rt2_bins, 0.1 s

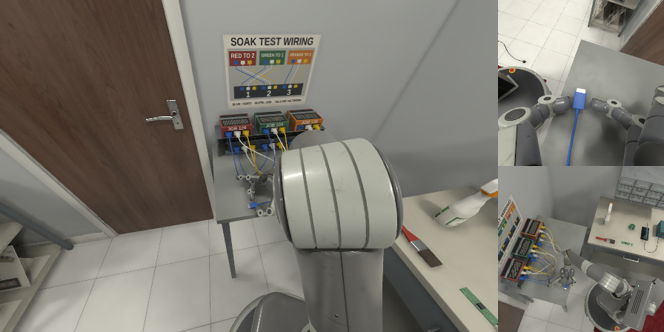R 409 289 10, -36 54 -76, 75 65 10, 30, tips 0 -28 158, 30 125 157, 0 25 160, -30 124 158. Base. Head 17 41. Camera 37 206 558, 71 20 -67, 28 -96 1

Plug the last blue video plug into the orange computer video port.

0 128 127 126 128 128 128 204 128 128 128 128 128 128 128 128 128 128 128 128 128 128 128 128 128
